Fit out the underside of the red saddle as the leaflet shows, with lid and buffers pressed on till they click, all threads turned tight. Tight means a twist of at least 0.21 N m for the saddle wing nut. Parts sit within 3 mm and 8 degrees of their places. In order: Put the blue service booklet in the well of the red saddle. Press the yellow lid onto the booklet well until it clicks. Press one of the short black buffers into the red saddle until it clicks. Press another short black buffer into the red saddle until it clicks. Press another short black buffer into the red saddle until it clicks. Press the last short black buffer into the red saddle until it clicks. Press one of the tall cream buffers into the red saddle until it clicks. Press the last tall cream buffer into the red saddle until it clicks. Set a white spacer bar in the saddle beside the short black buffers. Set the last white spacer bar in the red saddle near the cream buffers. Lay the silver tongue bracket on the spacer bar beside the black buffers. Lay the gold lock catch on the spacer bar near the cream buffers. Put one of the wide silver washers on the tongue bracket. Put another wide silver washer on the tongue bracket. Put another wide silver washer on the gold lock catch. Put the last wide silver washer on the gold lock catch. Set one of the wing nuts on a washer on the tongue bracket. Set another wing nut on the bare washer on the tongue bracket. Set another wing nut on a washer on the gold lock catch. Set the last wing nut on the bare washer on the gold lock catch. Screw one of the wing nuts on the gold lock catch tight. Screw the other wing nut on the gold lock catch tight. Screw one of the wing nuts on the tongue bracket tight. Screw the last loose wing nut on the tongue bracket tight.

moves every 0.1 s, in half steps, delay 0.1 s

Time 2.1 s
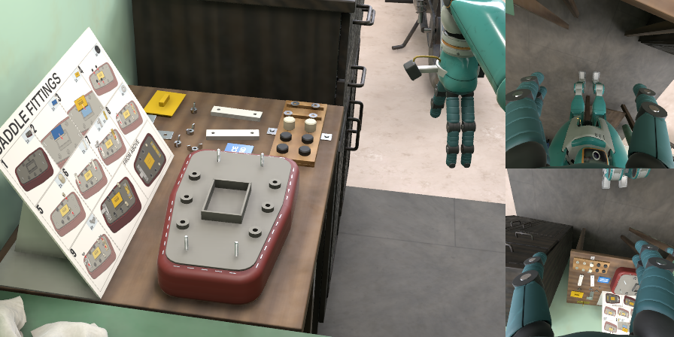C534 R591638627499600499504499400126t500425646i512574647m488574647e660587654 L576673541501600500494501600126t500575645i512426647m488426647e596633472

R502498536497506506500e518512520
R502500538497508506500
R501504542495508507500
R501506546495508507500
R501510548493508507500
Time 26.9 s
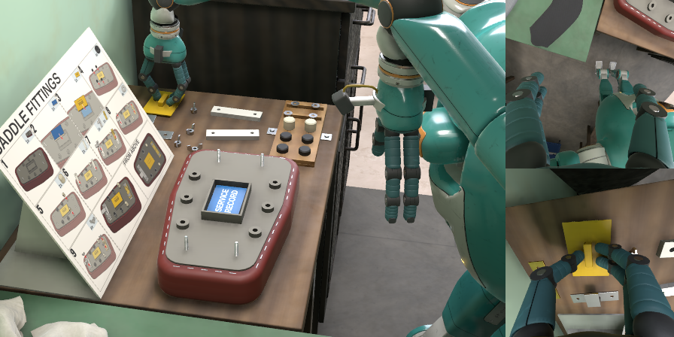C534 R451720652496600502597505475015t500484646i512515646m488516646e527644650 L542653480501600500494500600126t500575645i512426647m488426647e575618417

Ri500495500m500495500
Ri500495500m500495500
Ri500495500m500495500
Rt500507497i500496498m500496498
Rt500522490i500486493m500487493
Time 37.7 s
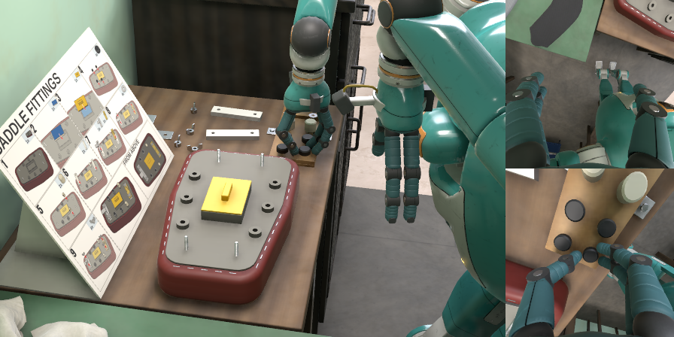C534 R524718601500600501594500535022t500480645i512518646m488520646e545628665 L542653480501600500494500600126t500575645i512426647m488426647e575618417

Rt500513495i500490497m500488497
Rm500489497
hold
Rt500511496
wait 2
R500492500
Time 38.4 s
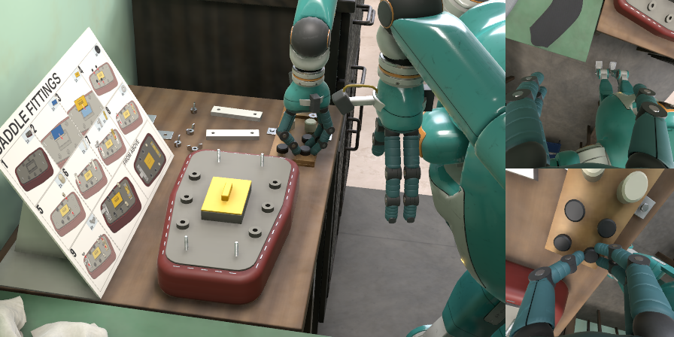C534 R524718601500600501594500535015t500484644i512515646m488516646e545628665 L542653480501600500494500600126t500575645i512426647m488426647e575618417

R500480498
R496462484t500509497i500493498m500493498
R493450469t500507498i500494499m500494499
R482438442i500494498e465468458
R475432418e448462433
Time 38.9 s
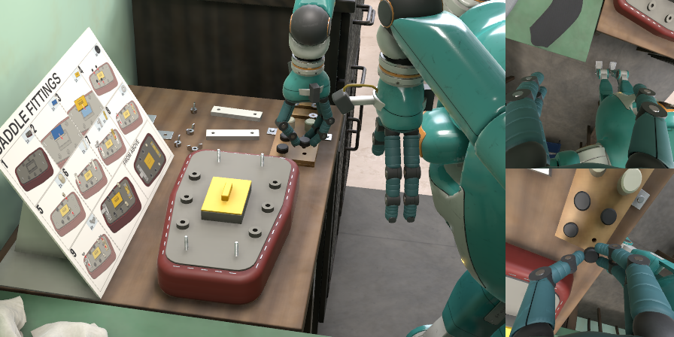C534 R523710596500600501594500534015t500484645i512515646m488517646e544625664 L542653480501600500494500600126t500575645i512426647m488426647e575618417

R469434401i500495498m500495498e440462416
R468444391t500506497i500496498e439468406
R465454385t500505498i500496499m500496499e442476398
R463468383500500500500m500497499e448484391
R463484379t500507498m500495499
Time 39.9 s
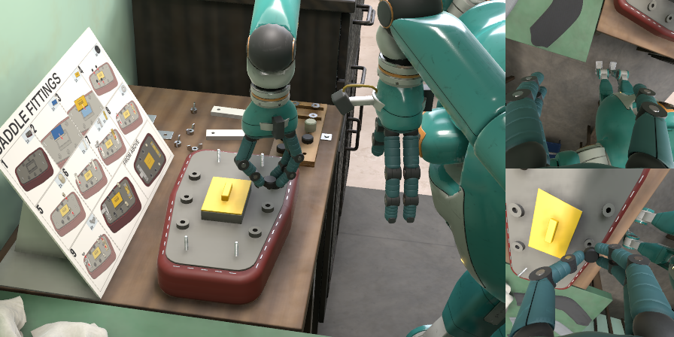C534 R504694535500600502594499534015t500484645i512515646m488517646e519619609 L542653480501600500494500600126t500575645i512426647m488426647e575618417

R476530428m500493498
R485526455t500508497i500494497m500494498
R492514481t500505498i500496498m500496498
Rt500503499i500498499m500498499
Rt500502499
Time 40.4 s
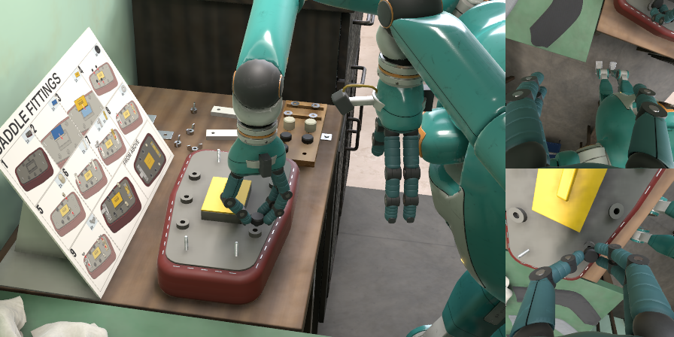C534 R500700521500600502594499534016t500483645i512515646m488517646e518626591 L542653480501600500494500600126t500575645i512426647m488426647e575618417

Rt500504499i500497499
Rt500505498i500496499m500496499
Rt500506498
hold
hold
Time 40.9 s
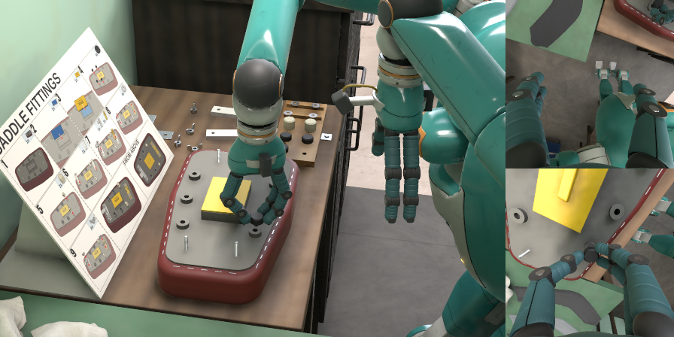C534 R500700521500600502594500534016t500483645i512515646m488517646e518625592 L542653480501600500494500600126t500575645i512426647m488426647e575618417

R496510498502500496500
R494518499501500492500
R496522500501500492500
R498518500
R500512500t500505499
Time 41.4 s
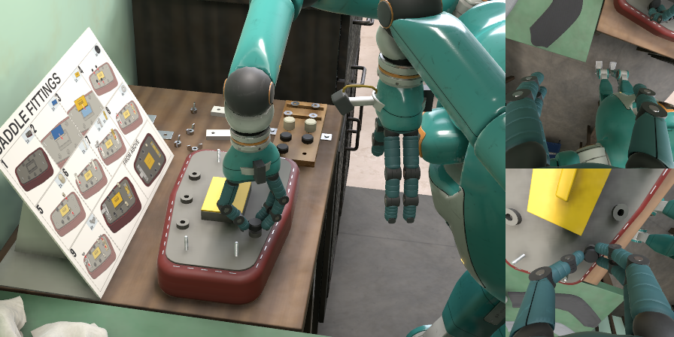C534 R499703521505600502594495534016t500483645i512515646m488517646e517629590 L542653480501600500494500600126t500575645i512426647m488426647e575618417

hold
Rt500505498i500495498
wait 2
R500504500t500513495i500490496m500489496
Rt500524488i500481492m500480492
Rt500533480i500474487m500473487
R500504500i500474487
R500506500
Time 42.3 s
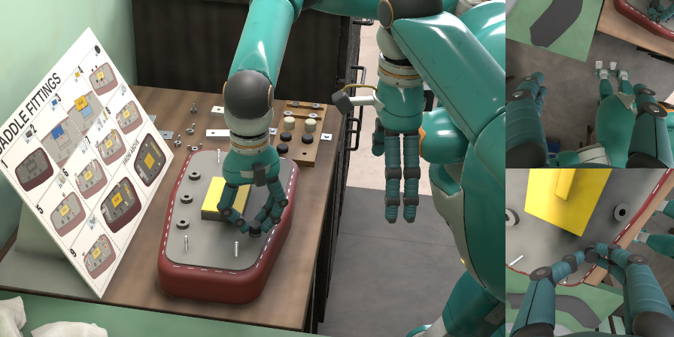C534 R499704521504600502594495534013t500485644i512514645m488516646e517629590 L542653480501600500494500600126t500575645i512426647m488426647e575618417

R500512500
R500518500t500530482i500474487
R500522500
R500526500
R500528500
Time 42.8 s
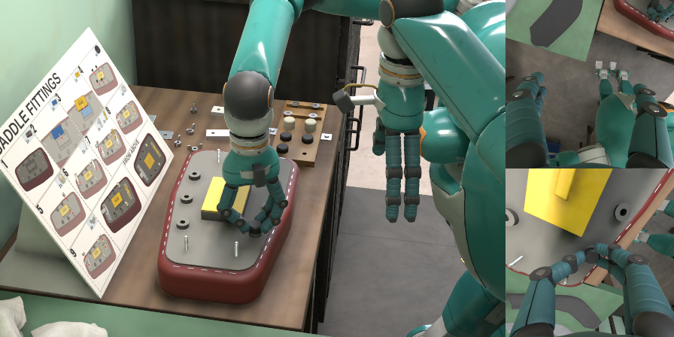C534 R499704521504600502594495534012t500486644i512514645m488516646e517630590 L543653480501600500494500600126t500575645i512426647m488426647e575618417

R500524502
R500512502e500500496
R500504500502500500500e502494496
R500500500e502494498
R500498500
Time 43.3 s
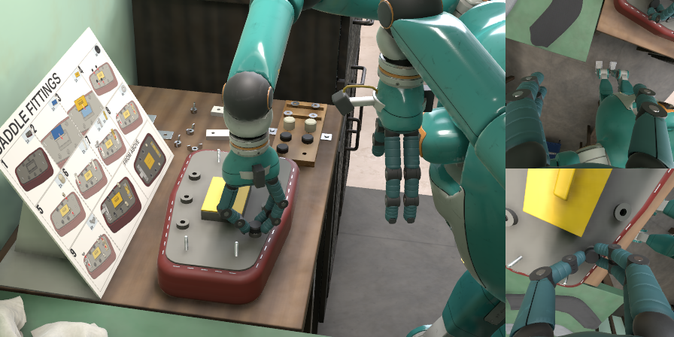C534 R499705521505600503594495534012t500486643i512514645m488516645e517629590 L542653480501600500494500600126t500575645i512426647m488426647e575619417

hold
Rt500526486i500479491m500477491
Rt500522490i500482493m500481493
Rt500522489
Rt500512495i500491496m500490496
R500502500t500500499i500499500m500499500
R500504500t500499500i500501500m500501500
Rt500498500i500502500m500502500
R503492508t500498500i500503500m500503500
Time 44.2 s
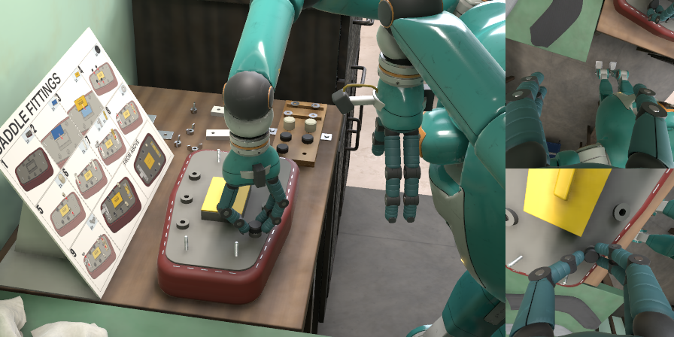C534 R499704521504600503594495534016t500483644i512515646m488517646e517629590 L542653480501600500494500600126t500575645i512426647m488426647e575618417

R512472521
R527462547t500499499
R547470579i500502500m500501500
R558486602500500500500t500498500i500503500m500502500
R563494612500500502500t500497501
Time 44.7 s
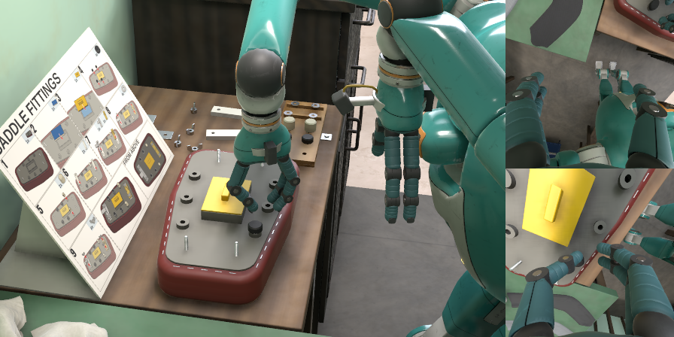C534 R505698531504600503594495534021t500481644i512518646m488520646e517623601 L542653480501600500494500600126t500575645i512426647m488426647e575619417

R559500616
R549500619500500500500t500498501i500502500e535480617
R532502623500500500500t500498501e543490618
R512502625500500502500e551500619
R496514627e557512616
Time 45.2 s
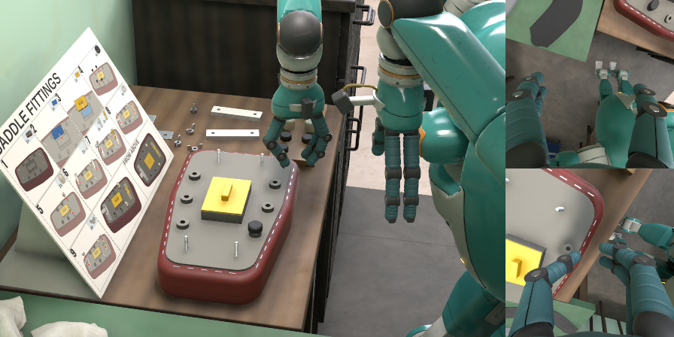C534 R518697562502600502594498534027t500478645i512522646m488522646e525617633 L542653480501600500494500600126t500575645i512426647m488426647e575618417

R486526624500500502500e562522608
R480538615e558528590
R483550602e552528573
R485548584
R488538560500500502500
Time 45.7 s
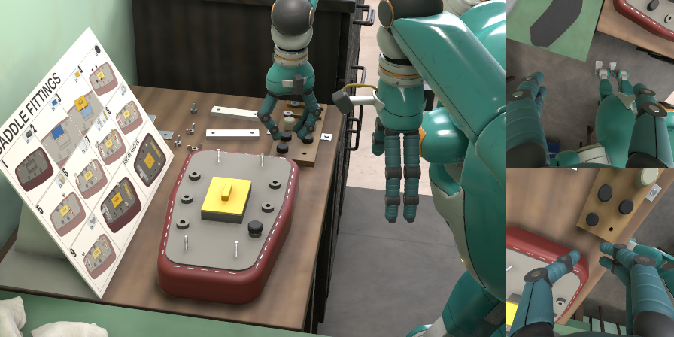C534 R515705594501600501594499534028t500477645i512522646m488522646e541623660 L542653480501600500494500600126t500575645i512426647m488426647e575618417

R494524533
R497510512
hold
hold
hold
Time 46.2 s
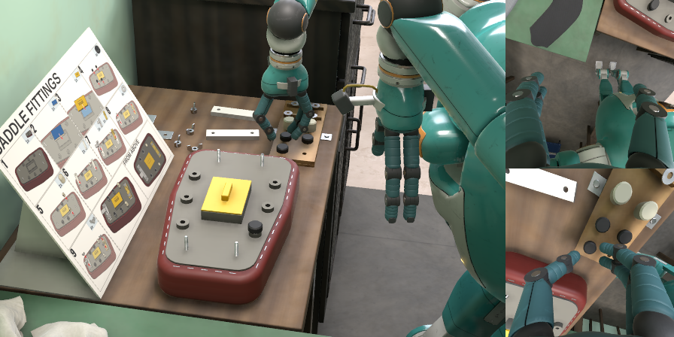C534 R513711603500600501594500534028t500477645i512522646m488522646e546626665 L542653480501600500494500600126t500575645i512426647m488426647e575618417

hold
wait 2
R500518498
R500534498502500498500
R502538500
R500530500500500500500
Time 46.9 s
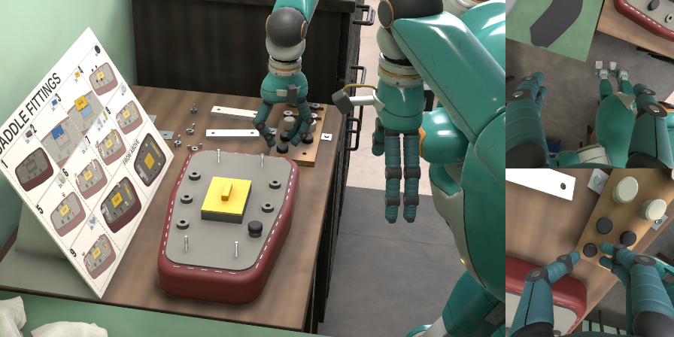C534 R513714603501600501594499534028t500477645i512522646m488522646e544627664 L542653480501600500494500600126t500575645i512426647m488426647e575618417

R500518500
hold
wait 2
Rt500504500i500496500m500496500
hold
Rt500505500
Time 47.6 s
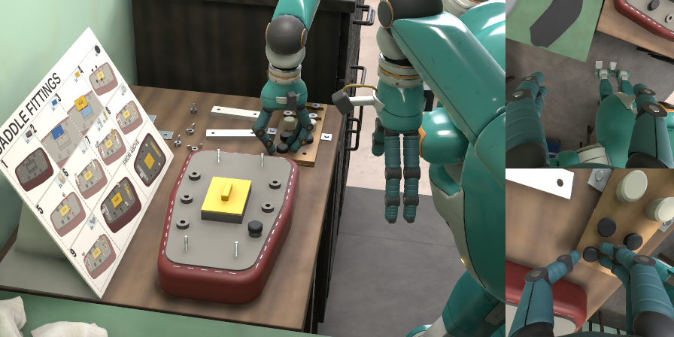C534 R513718602500600501594499534026t500478645i512521646m488521646e543629664 L542653480501600500494500600126t500575645i512426647m488426647e575618417

Rt500504500i500496500m500495500
Rt500503499i500499500m500497499
Rt500508497i500495499m500493498
Rt500513495i500492497m500489496
Ri500491497
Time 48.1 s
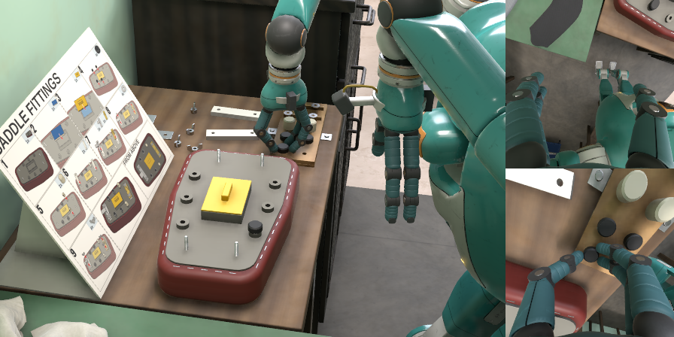C534 R513718602500600501594499534019t500482645i512517646m488518646e543629664 L542653480501600500494500600126t500575645i512426647m488426647e575619417

Rt500511496i500490497m500492498
Rm500492498
Rt500511496
hold
hold
R502492500
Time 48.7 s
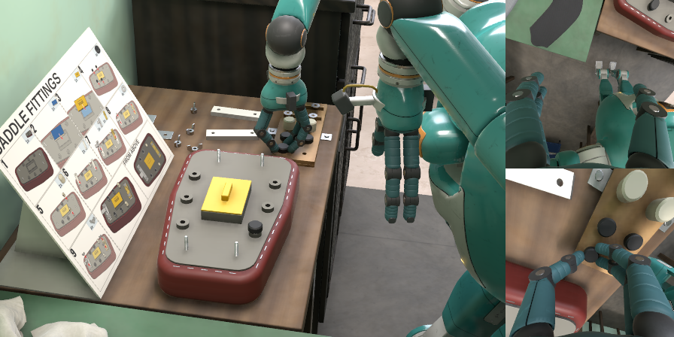C534 R513718602500600501594499534015t500484644i512516646m488516646e543629663 L542653480501600500494500600126t500575645i512426647m488426647e575618417

R500478498
R495464489
R485452473500498500500t500507497i500494498m500495498e488476479
R472442451500496500500
R460434430500496500500
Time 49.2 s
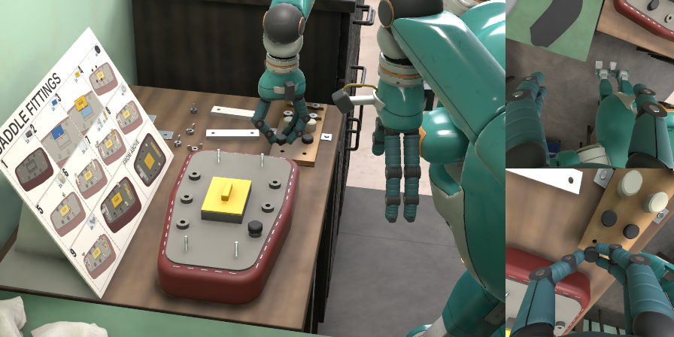C534 R511710599500600502594499535015t500484644i512516646m488516646e542626662 L542653480501600500494500600126t500575645i512426647m488426647e575618417

R453432419500494500500
R450434413500492500500
R450442407500492500500
R447452403500492500500e454480409
R443466400498490500500e457486402
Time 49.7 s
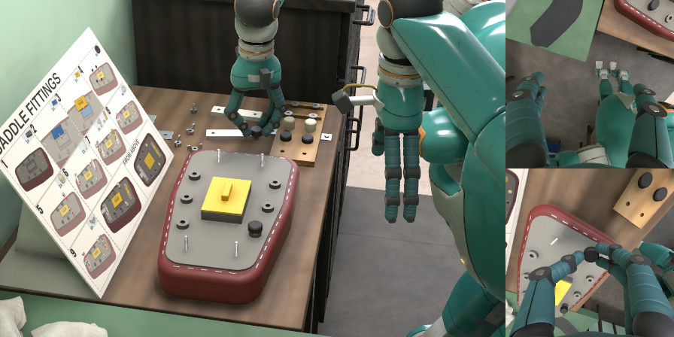C534 R498693575501600502591499541015t500484644i512516646m488516646e530620644 L542653480501600500494500600126t500575645i512426647m488426647e575618417

R440478398498490500500
R440492396500490500500
R440504396500492502500
R440516396498492502500t500510496i500492497m500494498
R441526400498492502500t500511496i500491497m500493498
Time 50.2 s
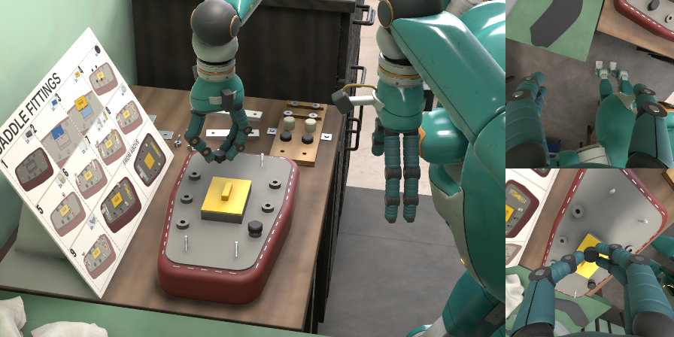C534 R484689550501600502588498548015t500484644i512516646m488516646e519621615 L542653480501600500494500600126t500575645i512426647m488426647e575618417

R446536411500494502500t500512496m500492498
R455540424500496502500
R466538445i500490497m500491497
R476528466498498502500
R488516485t500508497i500493497m500494497
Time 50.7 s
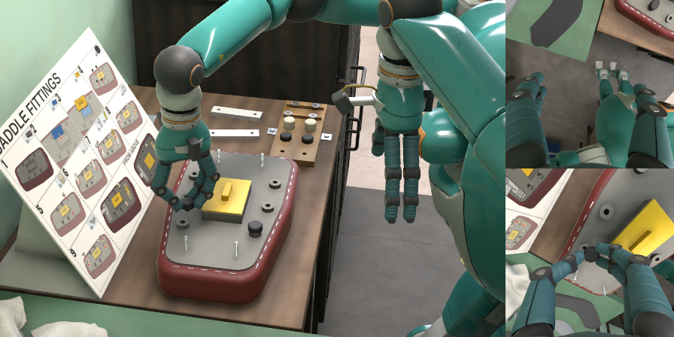C534 R472698528501600502585498553015t500484645i512516646m488516646e517633586 L542653480501600500494500600126t500575645i512426647m488426647e575619417

Rt500505498i500495498m500496498
R498500500t500504498m500497499
hold
Rt500507498i500494498m500495499
Rt500508497
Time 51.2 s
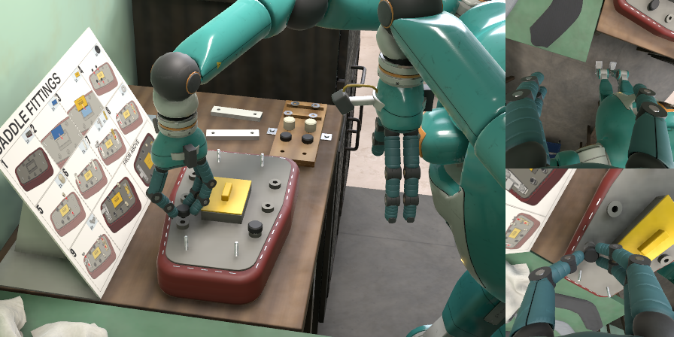C534 R470700526501600501585499553016t500483645i512516646m488516646e517635583 L542653480501600500494500600126t500575645i512426647m488426647e575618417

Ri500493498
Rm500494498
hold
Rt500507498
R500502500
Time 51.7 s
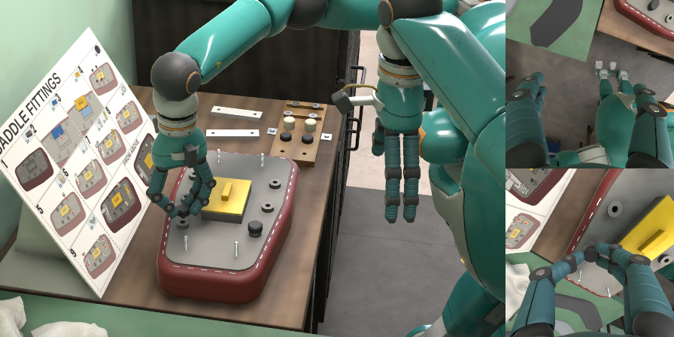C534 R470700526500600501585499553015t500484645i512516646m488516646e517635583 L542653480501600500494500600126t500575645i512426647m488426647e575619417

R498508498504500496500i500494498m500495498
R496516498505500493500
R498520498503500494500t500506498m500496499
R498518500i500495498
R500512500m500497499
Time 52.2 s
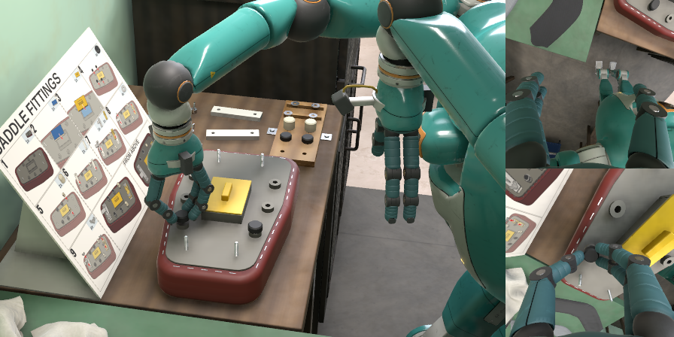C534 R470703525504600503585494553016t500484645i512516646m488516646e518638579 L542653480501600500494500600126t500575645i512426647m488426647e575619417

Rt500505498i500496499
Rt500506498i500495499m500496499
Rt500507497i500494498m500495498
Rt500509497i500492498m500493498
hold
Ri500492497
hold
Rt500511495i500490496m500491497
Rt500522489i500482493m500483493
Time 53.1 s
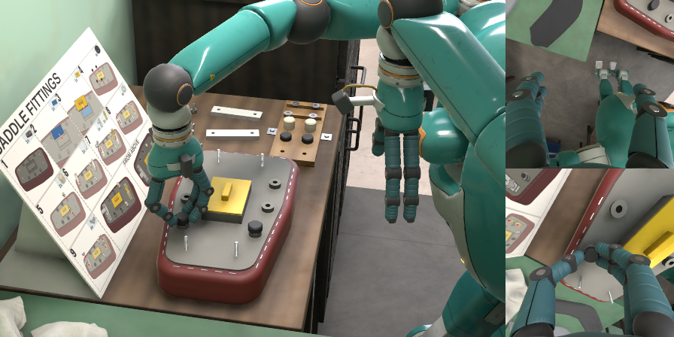C534 R470704525504600503585495553015t500484645i512516646m488516646e518639578 L542653480501600500494500600126t500575645i512426647m488426647e575619417

R500504500t500532481i500474488m500475488
R500510500i500474487
R500514500i500474487
R500520500m500475488
R500524500
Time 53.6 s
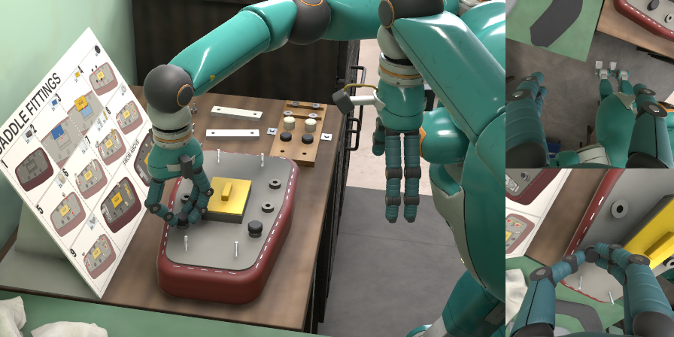C534 R470704525504600503585495553012t500486644i512515645m488515645e518639578 L543653480501600500494500600126t500575645i512426647m488426647e575618417

R500526500
R500526500
R500516500
R500506500
R500502500
R500498500
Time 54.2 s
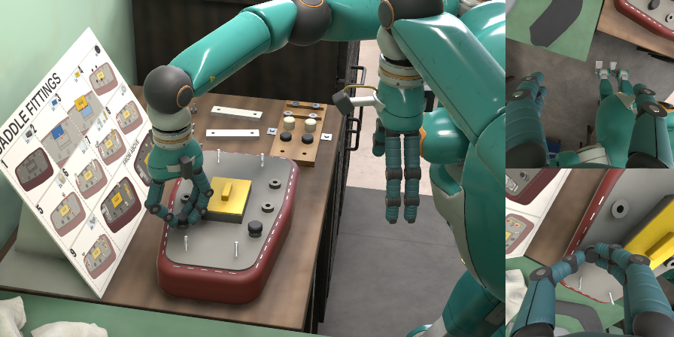C534 R470705525504600503585495553012t500486644i512515645m488515645e518640578 L542653480501600500494500600126t500575645i512426647m488426647e575619417

hold
Rt500529483i500476489m500477489
Rt500524488i500481492m500481492
Rt500522489i500482493m500483493
Rt500517492i500486495m500487495
Rt500506498i500495499m500495499
R500502500t500499500i500501500m500501500
R500504500t500498500i500502500m500502500
R500502502t500498499i500503499m500503499
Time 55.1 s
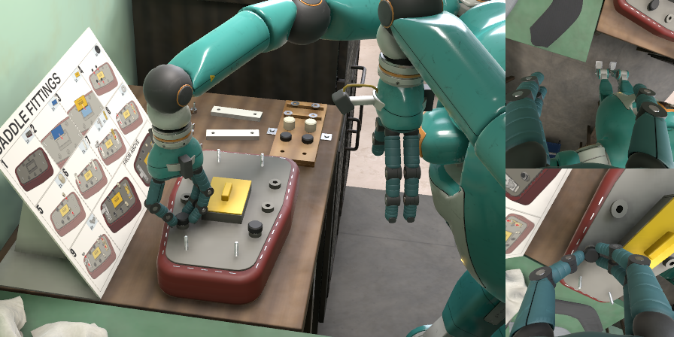C534 R470704525504600503585495553015t500484645i512516646m488516646e518639578 L542653480501600500494500600126t500575645i512426647m488426647e575618417

R504482514t500498499
R509460531500502500500i500502500m500502500
R519450562
R530456589500504500500t500498501i500502501m500502501
R534470609500506500500t500497502m500502501
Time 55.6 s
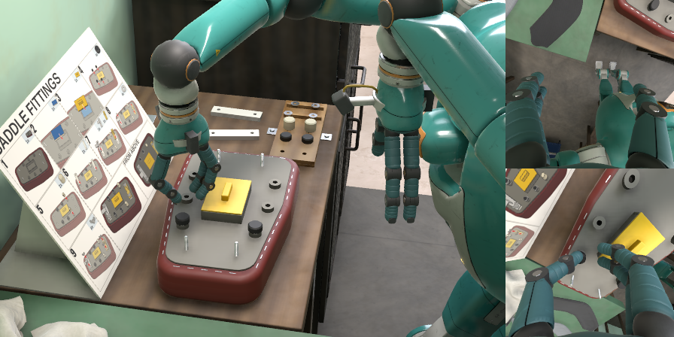C534 R472696535504600503585495552021t500481644i512519646m488519646e516633589 L542653480501600500494500600126t500575645i512426647m488426647e575618417

R537484615500506500500i500502501m500502501e512458631
R539494616500506500500t500497501
R541498616498508500500m500501500
R549502615500508500500i500501500m500501500
R556502610500508500500
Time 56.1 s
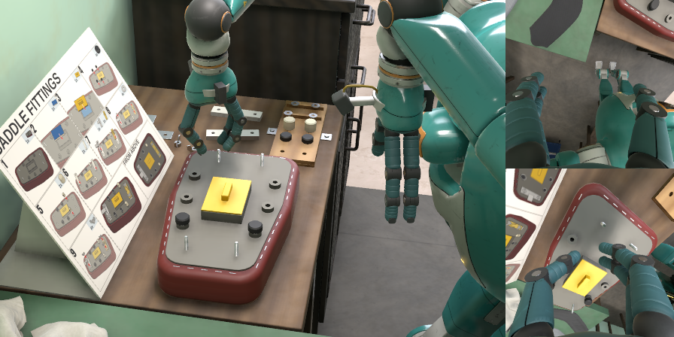C534 R483693566502600502589497546027t500477646i512521647m488521647e520623624 L542653480501600500494500600126t500575645i512426647m488426647e575618417

R567502601500508500500
R581504594500508500500
R588510585500508500500e568490591
R589522581500508500500
R589536575500506500500
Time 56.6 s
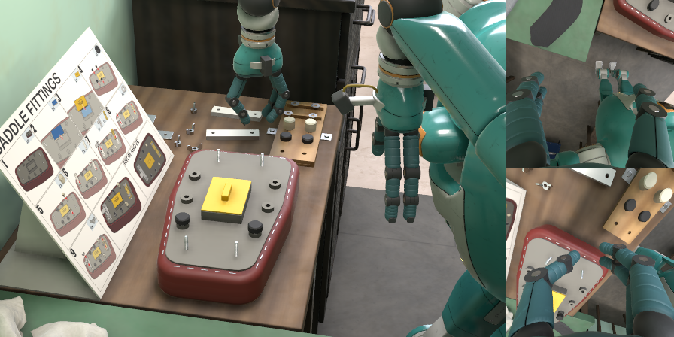C534 R503694592501600501592499539028t500477646i512522647m488522647e536620653 L542653480501600500494500600126t500575645i512426647m488426647e575618417

R586552571502506500500
R575556564502506500500
R564556555
R547544541500502498500
R531530527
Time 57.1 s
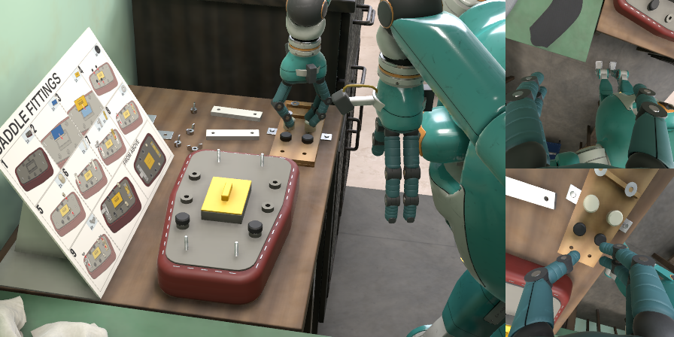C534 R523708609500600501594499535028t500477646i512522647m488522647e555625671 L542653480501600500494500600126t500575645i512426647m488426647e575618417

R515516512
hold
hold
hold
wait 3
R500518500500500502500
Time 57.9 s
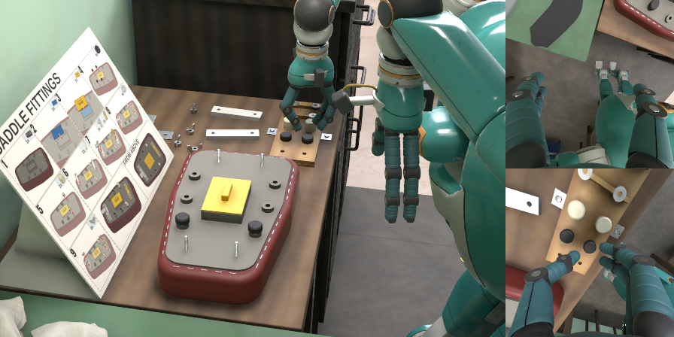C534 R526711612501600501594499535028t500477646i512522647m488522647e558627674 L542653480501600500494500600126t500575645i512426647m488426647e575618417

R498534500
R500538502
R500530500
R500518500
hold
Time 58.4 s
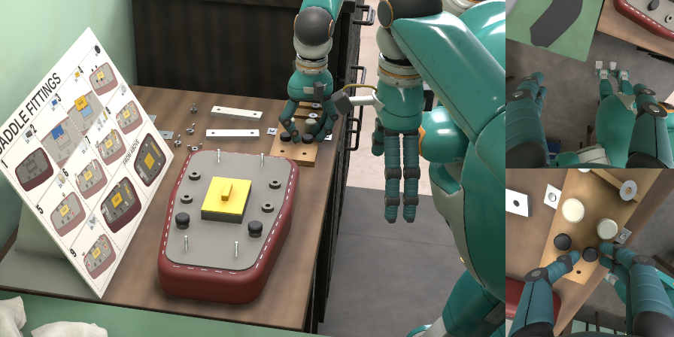C534 R526718612500600501594499535028t500477645i512522647m488522646e556629673 L542653480501600500494500600126t500575645i512426647m488426647e575618417

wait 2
Rt500505500i500495500m500496500
R500502500
Rm500495500
Ri500499500m500499500
R500502502t500507498i500495499m500495499
